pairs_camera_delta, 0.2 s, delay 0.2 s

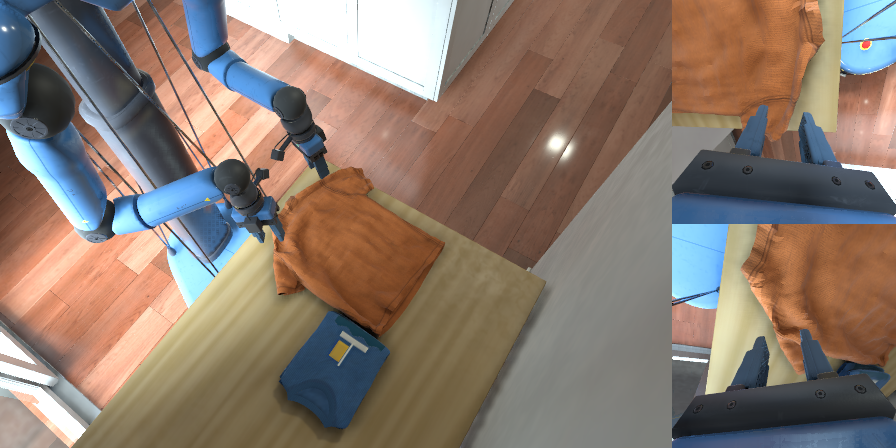R -160 28 1181, 26 57 78, 96 -9 -25, 42. L -46 -149 1263, 26 57 78, -55 -58 60, 41. Base. Camera 1135, -5 -46 -89

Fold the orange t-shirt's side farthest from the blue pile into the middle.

R: position x=+35 y=-7 z=-11 rotation rx=-2.8 ry=-4.1 rz=-6.6 | L: position x=+11 y=-11 z=-18 rotation rx=+2.7 ry=+5.2 rz=+7.2 grip=+4 | base forward=+0 left=+0 turn_left=+0.0
